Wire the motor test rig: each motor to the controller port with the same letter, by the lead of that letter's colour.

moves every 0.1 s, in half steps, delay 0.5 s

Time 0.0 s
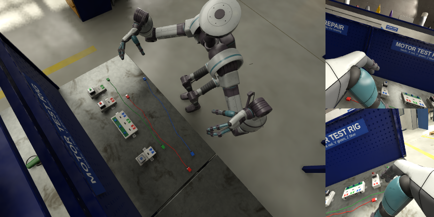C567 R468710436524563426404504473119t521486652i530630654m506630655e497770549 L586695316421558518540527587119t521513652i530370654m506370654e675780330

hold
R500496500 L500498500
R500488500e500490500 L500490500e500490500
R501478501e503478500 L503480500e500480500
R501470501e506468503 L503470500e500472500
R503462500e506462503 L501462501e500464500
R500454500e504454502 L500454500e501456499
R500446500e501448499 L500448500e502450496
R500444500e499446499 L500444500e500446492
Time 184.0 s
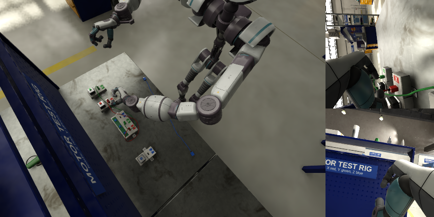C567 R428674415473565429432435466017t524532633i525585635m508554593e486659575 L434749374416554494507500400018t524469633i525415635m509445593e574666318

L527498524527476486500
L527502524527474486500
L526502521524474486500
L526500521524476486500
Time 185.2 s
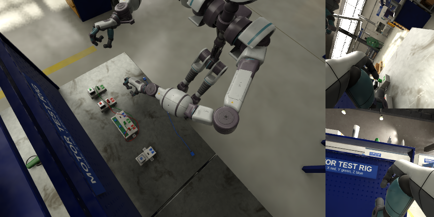C567 R428674415473565429432435466017t524532633i525585635m508554593e486659575 L460745389443581492561536430018t524469633i525415635m509445593e593674308

L528504523526474487500e519548508
L526502521524474489500e521548509
L529506521526474487500e520550511
L528504520524474489500e520548511
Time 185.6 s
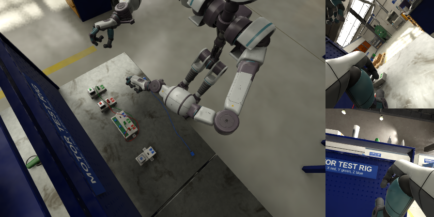C567 R428674415473565429432435466017t524532633i525585635m508554593e486659575 L466745393452588498577541450018t524469633i525415635m509445593e598682308

L528504520523474488500e517546514
L528504523524476489500e516546515
L528504523524474489500
L529506521526474487500
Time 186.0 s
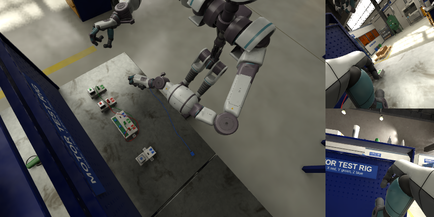C567 R428674415473565429432435466017t524532633i525585635m508554593e486659575 L473746398461592507588540474018t524469633i525415635m509445593e602692310

L529504521526474487500
L529504521524474489500
L528506523524474489500e511538519
L528508523523474488500
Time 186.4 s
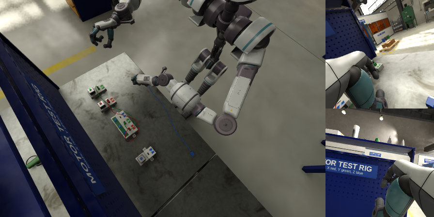C567 R428674415473565429432435466017t524532633i525585635m508554593e486659575 L479747403466592518594534499018t524469633i525415635m509445593e606702312

L528510523524474486500
L527518524526474487500
L524530527524476489500
L513554531518482491500e510552536
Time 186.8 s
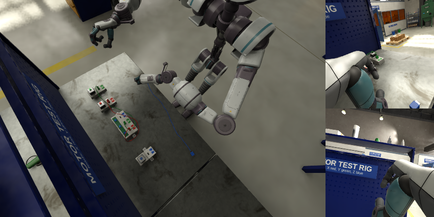C567 R428674415473565429432435466017t524532633i525585635m508554593e486659575 L486748408470591529594524523018t524469633i525415635m509445593e610712316

L500574531509488495500e505548538
L494576526504494498500e504540534
L492560519e503530525
L495534509500500500500
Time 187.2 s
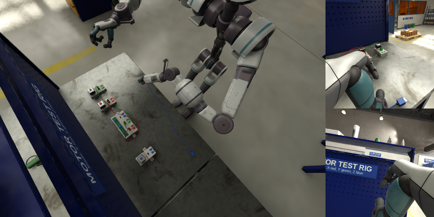C567 R428674415473565429432435466017t524532633i525585635m508554593e486659575 L492750413471587541589509544018t524469633i525415635m509445593e613721321

hold
hold
hold
L497508507503502497500
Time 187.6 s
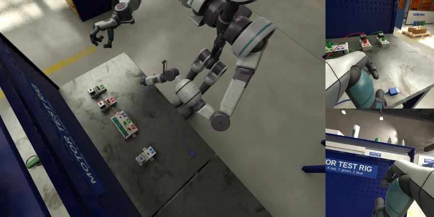C567 R428674415473565429432435466017t524532633i525585635m508554593e486659575 L493763420471584546584500553018t524469633i525415635m509445593e614731328

L490516515504504495500
L488520518503504493500
L489520517503504493500
L492520509
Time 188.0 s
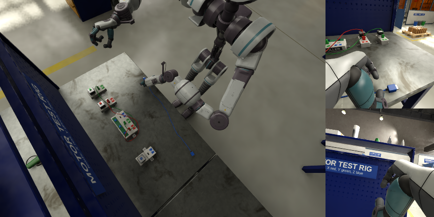C567 R428674415473565429432435466017t524532633i525585635m508554593e486659575 L492767421471584546584500554018t524469633i525415635m509445593e614733330

L499520504
L502518501
L500518500e503502500
hold
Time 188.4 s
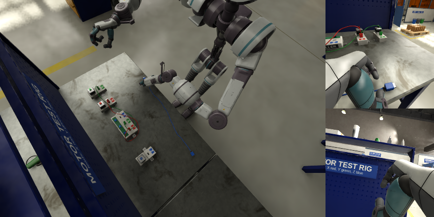C567 R428674415473565429432435466017t524532633i525585635m508554593e486659575 L491770424475584548586496552018t524469633i525415635m509445593e612733331

L500506500i500500501
hold
hold
Lt500499500i500500501
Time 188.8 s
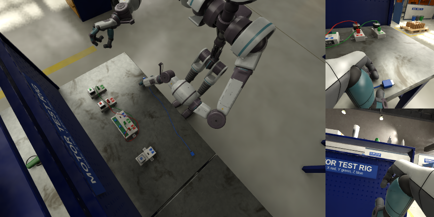C567 R428674415473565429432435466017t524532633i525585635m508554593e486659575 L490774425477584549586494551018t524469633i525415635m509445593e611735333

Lt500495500i500504501
hold
Li500504501
Lt500498500i500504501
Li500504501
Lt499498500i500504500
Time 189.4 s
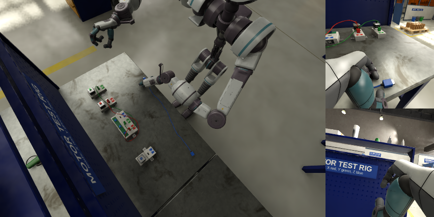C567 R428674415473565429432435466017t524532633i525585635m508554593e486659575 L490775425476584549586495551017t524468633i526416634m509445593e611735333

Lt499497500i500504500
L502504501t500497500i501504501
Lt500496500i500504501
Lt500496500i500504501
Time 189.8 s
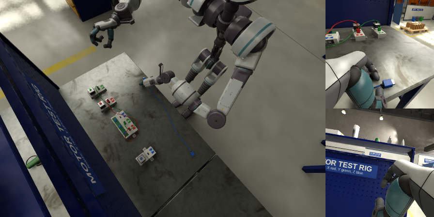C567 R428674415473565429432435466017t524532633i525585635m508554593e486659575 L489775425476584549586495551010t525464633i526421635m509445593e611735333

Lt500496500i500504500
Lt500496500i500505500
Lt500496500i500504500
Lt500496500i501504500
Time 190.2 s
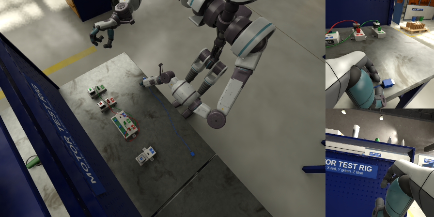C567 R428674415473565429432435466017t524532633i525585635m508554593e486659575 L490775425476584549586495551005t524461633i527426635m509445593e611735333

Lt499496500i500502500
Lt500496500i501504499
Lt499500500i499500500
Lt500497498i501504498m500500499
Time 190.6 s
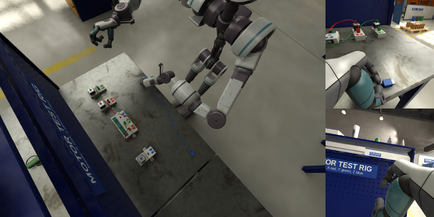C567 R428674415473565429432435466017t524532633i525585635m508554593e486659575 L490775425476584549586495551000t524456633i527431635m509445593e611735333

Lm500500497
hold
Lm500500497
hold
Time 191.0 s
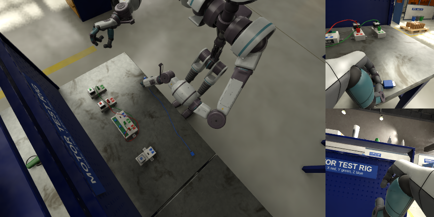C567 R428674415473565429432435466017t524532633i525585635m508554593e486659575 L490775425476584549586494551000t525453633i528434636m509445593e611735333

hold
hold
L500500500
L500496500
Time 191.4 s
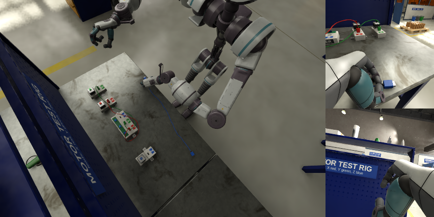C567 R428674415473565429432435466017t524532633i525585635m508554593e486659575 L490775425476584549586494551000t525453633i528435635m509445589e611735333

L500492500
L500486500m500500499
L500480500t500496498i500504498m500500498
L500476500m500500497
L500470500t500495498i501505498m500500496
L500468500i501506497
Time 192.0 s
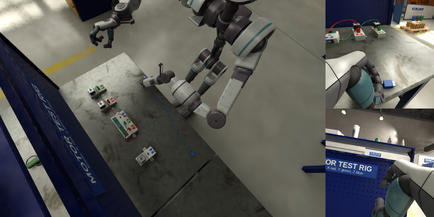C567 R428674415473565429432435466017t524532633i525585635m508554593e486659575 L490775425477584549586494551000t525453633i528435635m509445589e611735333

L499478502t500494497m500500497e491488492
Lt500493497i501507496m500500497
L500500500t501492496
Li502508495m500499498
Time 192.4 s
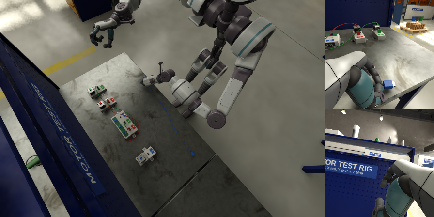C567 R428674415473565429432435466017t524532633i525585635m508554593e486659575 L490771425477584549586494551000t525453633i528435635m509445586e610733332

Lt501491496m500499498
Lm500499498
Lm500500498
L500490500500502500500
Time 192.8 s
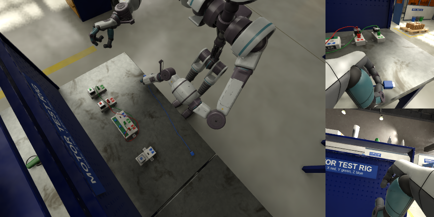C567 R428674415473565429432435466017t524532633i525585635m508554593e486659575 L490767425477584549586494551000t525453633i528435636m509445582e609732331

L499450502493506502500
L497414497486510504500i501509495e461456479
L490406487478514505500t500490495i501510494e453436470
L483424471473516504500t501488494i502511493e458430466
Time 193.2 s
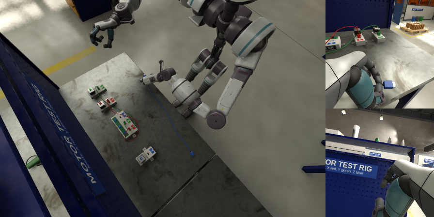C567 R428674415473565429432435466017t524532633i525585635m508554593e486659575 L490767425477584549586494551000t525453633i529435636m509444580e609732331

L475444457472518506500t501490495i502510494m500500499e471430466
L473466447471520507500t500491495i499509494e484436466
L471478441471520507500t501491496i495508495e491440467
L469484439471520507500t503492496i498508495
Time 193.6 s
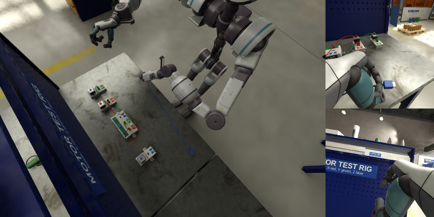C567 R428674415473565429432435466017t524532633i525585635m508554593e486659575 L490755424477587544589500546000t525453634i529435636m509444579e605727328

L469486439468520508500
L471486441468520508500t505490495i502510493
L471488441471520507500t505488494i502512492e502448476
L472488439471520507500t506487493i503514491e502448476
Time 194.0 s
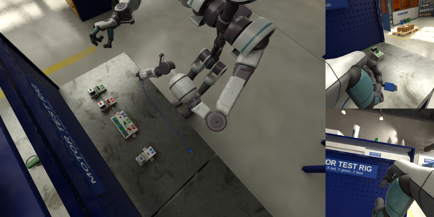C567 R428674415473565429432435466017t524532633i525585635m508554593e486659575 L484744414477593528594513533000t521451632i529436636m509444578e599713321

L471488438470520509500t506485492i503515489e502450478
L471490441471520507500t505483491i502517488
L471488438471518507500
L472488439471518507500t506484492i504516489
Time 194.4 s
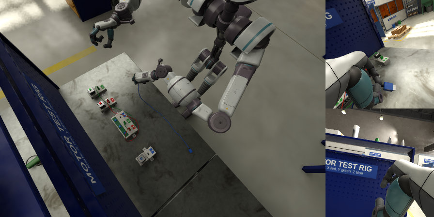C567 R428674415473565429432435466017t524532633i525585635m508554593e486659575 L478742400475596509596523514000t520451632i528435636m509444578e598702315

L472490439470520509500t506482490i504518487e504458485
L472490439468520508500
L472490439469520506500t506484492i504516489
L472490439471520507500t506483491i504517488
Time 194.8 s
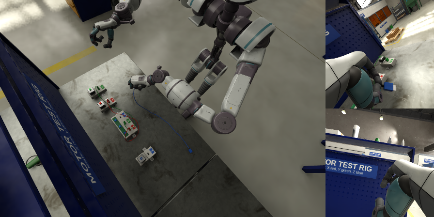C567 R428674415473565429432435466017t524532633i525585635m508554593e486659575 L471739387470595492595530494000t521451632i528436636m509444578e598691311

L472490439470520509500t506482490i504518487e508464491
L472494439470520509500e503466493
L472498439471520507500t506484492i504516489e502470494
L471512441471518507500t505486493i503514490e500482497
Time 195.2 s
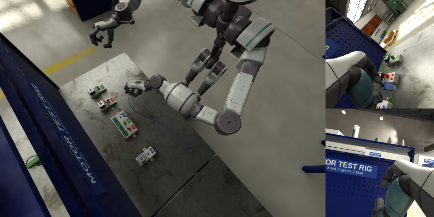C567 R428674415473565429432435466017t524532633i525585635m508554593e486659575 L465737373463589475591531473000t521451633i528436636m509444578e599682308

L465524441471518507500t506485492i504516489e493496502
L464542446471518507500t505486493i503514490e489512507
L466560457475516506500t506485492i504516489e486532511
L468564469481512505500t506483491i504517488e486544514
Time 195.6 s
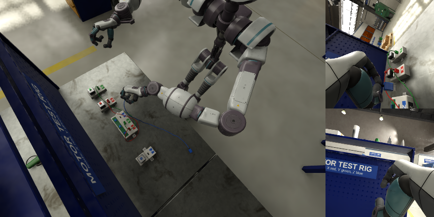C567 R428674415473565429432435466017t524532633i525585635m508554593e486659575 L458735359453580462584528453000t521451633i528436636m509444578e600675306

L476560478487508503500t506482490i504518487
L483542486490506502500
L491518492t506484491i504516488
Lt505488494i503513491
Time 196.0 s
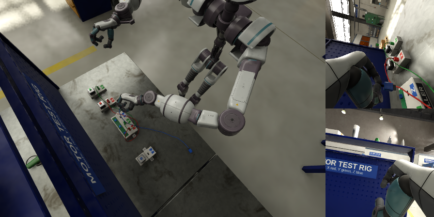C567 R428674415473565429432435466017t524532633i525585635m508554593e486659575 L450741347443568453575520437000t521451633i528436636m509444578e599673306

Lt505492496i502509494m500499499
Lm500499500
hold
Lm500500501
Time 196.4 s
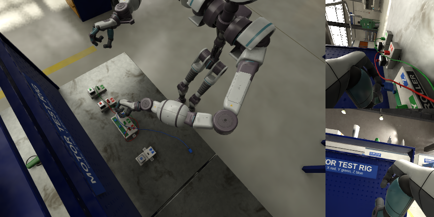C567 R428674415473565429432435466017t524532633i525585635m508554593e486659575 L445751342439562451571515431000t521451633i528436636m509444578e596681309

L500500500500502500500
L502502501505510504500
L503504500511516509500
L504508498512520510500t505491496i502510494
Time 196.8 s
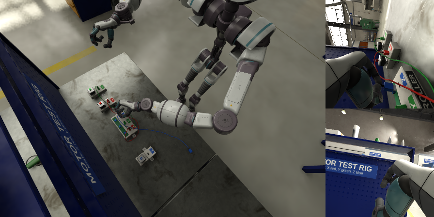C567 R428674415473565429432435466017t524532633i525585635m508554593e486659575 L445751342439562451571515431000t521451633i528436636m509443578e596682309

L504510498511518509500t505489495i502512492
L501508498506512505500
L502508501t502491496i498508494
hold
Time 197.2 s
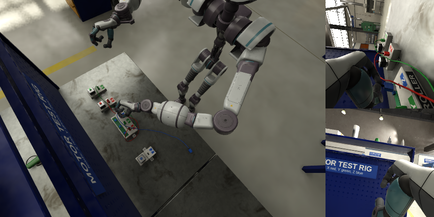C567 R428674415473565429432435466017t524532633i525585635m508554593e486659575 L445752343436562455568518428000t521451633i528436636m509444578e597682309

Li501509494
hold
hold
hold
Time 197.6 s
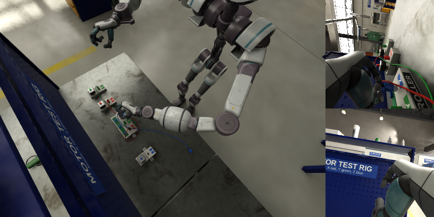C567 R428674415473565429432435466017t524532633i525585635m508554593e486659575 L445754343429561466558526423000t521451633i529436636m509444578e601688308

hold
L498502499
L497504497501500498500
L496504499
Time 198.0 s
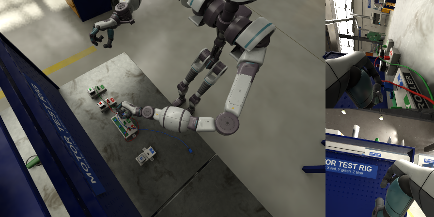C567 R428674415473565429432435466017t524532633i525585635m508554593e486659575 L445754343429561466558526423000t520451633i528435636m509444578e601689309

L496502499
L496502499
L494502498
L494502501500500503500
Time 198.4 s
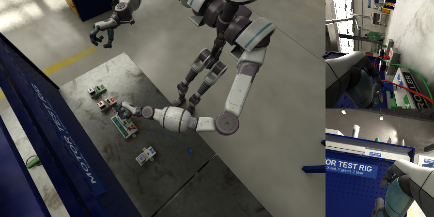C567 R428674415473565429432435466017t524532633i525585635m508554593e486659575 L445754343429561466559526423000t520451633i528435636m509444578e601689309

hold
L502504501
L500500500502500501500
L500502500
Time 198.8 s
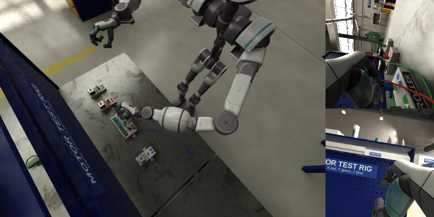C567 R428674415473565429432435466017t524532633i525585635m508554593e486659575 L444755343429562467559526423000t520451633i528435636m509444578e600688309

hold
hold
L500500500499510502500
L500500500499520502500
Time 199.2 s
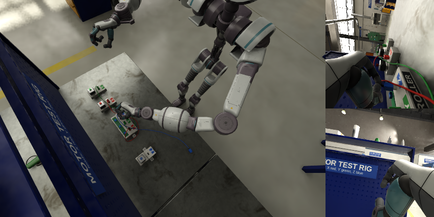C567 R428674415473565429432435466017t524532633i525585635m508554593e486659575 L444755343428561467558527423000t520451633i528435636m509444578e600690309

L500500497499524502500i502510493
L500502497502522501500
L501502498503516503500t505489495i502512492
L501504498502508504500
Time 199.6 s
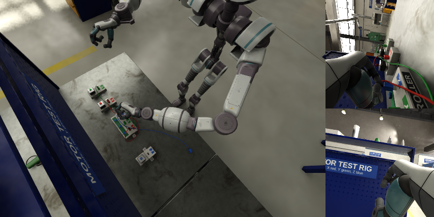C567 R428674415473565429432435466017t524532633i525585635m508554593e486659575 L443755343428561468558528423000t520451633i528435636m509444578e601691310

Lt504491496i501510494
Lt503490495i499511493
Lt504488494i500513492
Lt506486493i504515490
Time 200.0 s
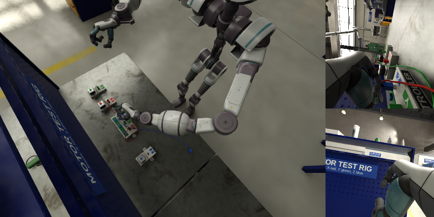C567 R428674415473565429432435466017t524532633i525585635m508554593e486659575 L443755343423560480544528415000t520451633i528435636m509444578e599687309

L500502500502500501500t506484491i504517488
L503504500503500503500t506482490i504519487
L505504497503500505500
L508504493504500508500
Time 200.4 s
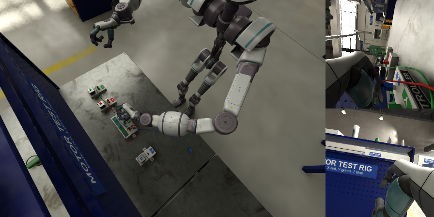C567 R428674415473565429432435466017t524532633i525585635m508554593e486659575 L443755343421559482542529414000t520451633i528435637m509444578e600689309

L508506493504500508500i504519486
hold
hold
hold
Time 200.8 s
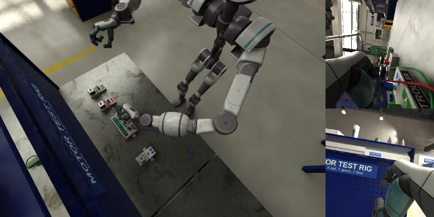C567 R428674415473565429432435466017t524532633i525585635m508554593e486659575 L444755343420558483541531414000t521450633i528435637m509444578e600690309

L501506498
L501508498498500499500
L500510497497500497500
L498512499495498496500
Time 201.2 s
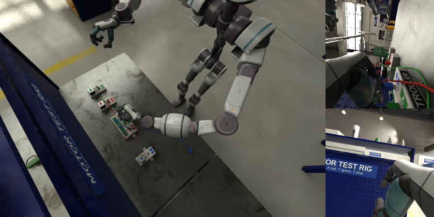C567 R428674415473565429432435466017t524532633i525585635m508554593e486659575 L445755343418555484539535415000t521450633i528435637m509444578e604696310

L498514499495498496500
L500514500495500496500
L500512497
L500512497
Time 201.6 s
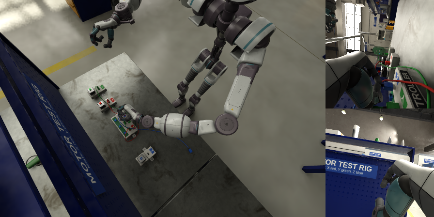C567 R428674415473565429432435466017t524532633i525585635m508554593e486659575 L445755343418555484539534414000t520450633i528435637m509444578e604695310

hold
hold
L501514498498498499500
L501518498497498497500
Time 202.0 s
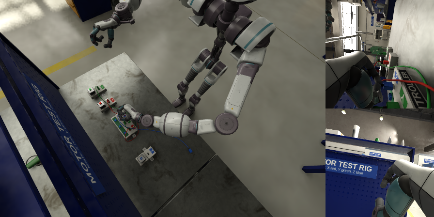C567 R428674415473565429432435466017t524532633i525585635m508554593e486659575 L445756343419556482540530414000t520450633i528435636m509444578e602693310

L500520497495500496500
L500524497497500495500
L497522497497500495500
L500522497495498496500
L501522496495498496500
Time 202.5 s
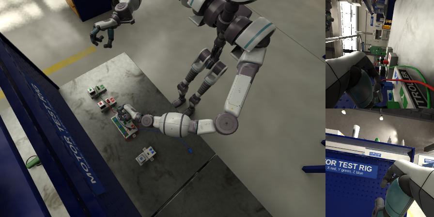C567 R428674415473565429432435466017t524532633i525585635m508554593e486659575 L445756343420556482541530414000t520450633i528435636m509444578e602692310

hold
hold
L497512497492500494500
L497506500484500487500
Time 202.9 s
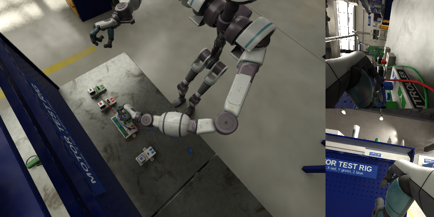C567 R428674416473565429432435466017t524532633i525585635m508554593e486659575 L445757343421558480541526413000t520450633i528435636m509444578e600689309

L497500500484500487500
L497496500488500490500
hold
hold
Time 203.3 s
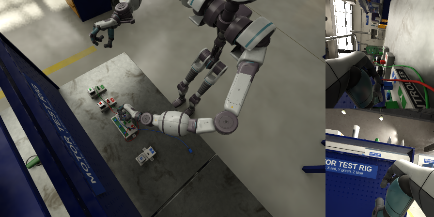C567 R428674416473565429432435466017t524532633i525585635m508554593e486659575 L445757343422559479542524412000t520450633i528435636m509444578e599688309

L501500498
hold
Li504519487
Lt505491493i502510491m500501503
